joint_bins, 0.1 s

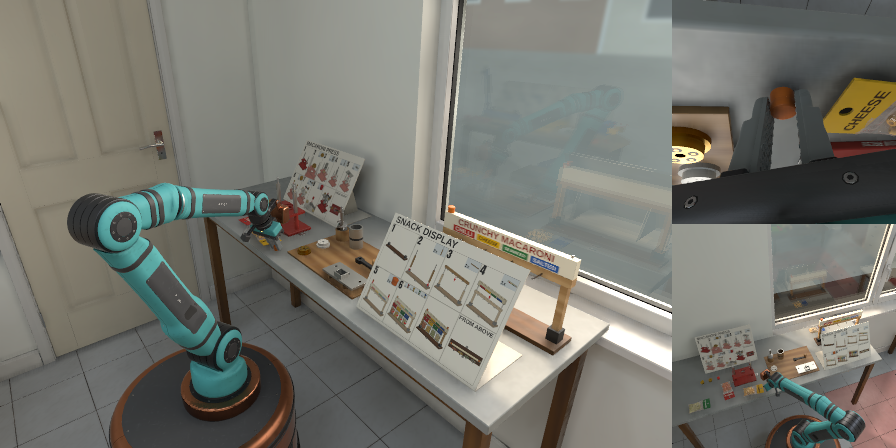R joints -46 -30 141 -4 44 8, 323 253 22, 33 27 -91, -63 77 0, 19. Base. Camera 98 -1203 779, 27 87 -42, 95 -31 -2

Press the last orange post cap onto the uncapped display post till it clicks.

138 125 123 131 137 121 0 128 128 128
